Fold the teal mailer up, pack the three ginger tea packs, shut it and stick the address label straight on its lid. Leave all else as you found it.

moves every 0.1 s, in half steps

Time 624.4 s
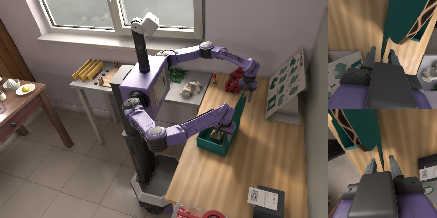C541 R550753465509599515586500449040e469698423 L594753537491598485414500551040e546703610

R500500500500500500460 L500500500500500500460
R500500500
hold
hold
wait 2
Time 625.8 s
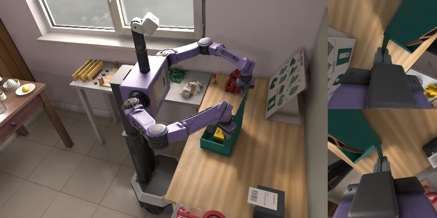C541 R554753466516598509558498418006e470696424 L594753539501598482400503506007e545699617

R514504515499540493500 L492502497494454497500
R515504516499540493500e508494506 L490502495494452497500
R515504516500540492500e507496504 L492504494494454497500
R516506518500540492500e512496508 L490504493494454497500e495494515
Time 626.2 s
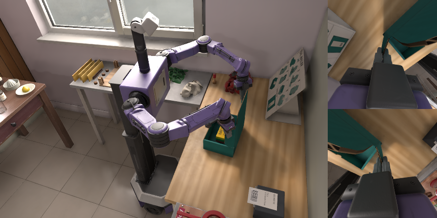C541 R556753468522597503535495406006e471694425 L592753539509598481403505477007e544698621

R516506518499538490500 L490506493493456496500e495496515
R516508518500538489500 L489506491492456494500e495492513
R516508518500538489500 L490506490492456494500e495492510
R516510518502538487500 L489508488492456494500
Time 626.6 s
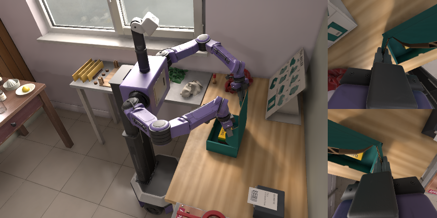C541 R559754471528596497510493401006e473693427 L591754538519596480413507450007e543696624

R516512518502538487500 L492508488492456494500
R516512518502536487500 L492510488492456494500
R518512516502536487500 L493510487489456494500
R518514516503536486500 L492510486489456494500e500496497
